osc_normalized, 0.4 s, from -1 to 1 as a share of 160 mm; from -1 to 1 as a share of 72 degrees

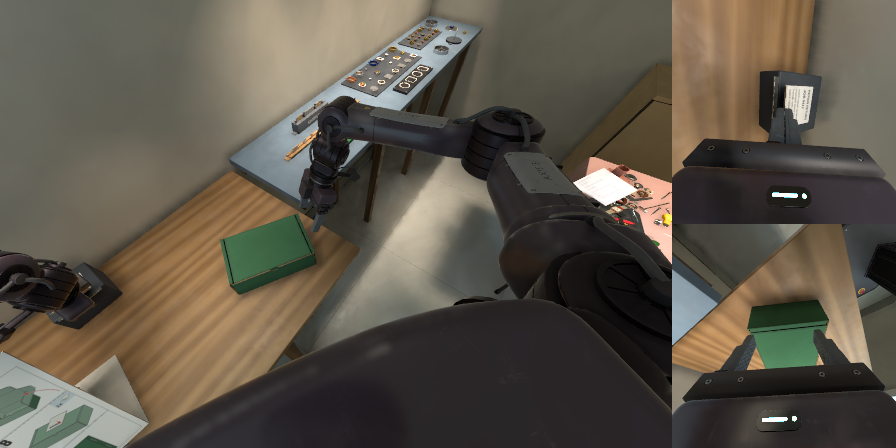R 531 -133 131, -4 35 -93, -100 -1 4, 84. L 544 456 112, 38 46 -80, 71 41 57, 0. Base. Camera 120 -29 696, 52 -23 -82, -41 -91 0

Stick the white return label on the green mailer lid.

[0.119, 0.060, -0.015, -0.008, 0.140, 0.029, 0.33, 0.002, -0.069, 0.417, -0.001, 0.002, 0.000, 1.00, 0.000, 0.000, 0.000]
